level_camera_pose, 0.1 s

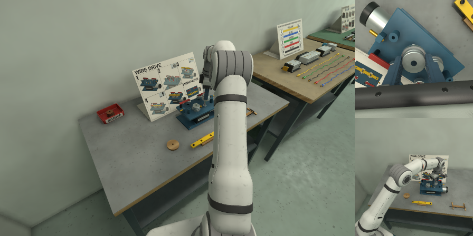R 156 537 750, 0 100 0, -19 0 -98, 38. Base. Camera 696, 0 69 73, 100 0 0
R539634437500600500481500402038 B500500500

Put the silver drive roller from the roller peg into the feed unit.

R539635438500600500481500402001
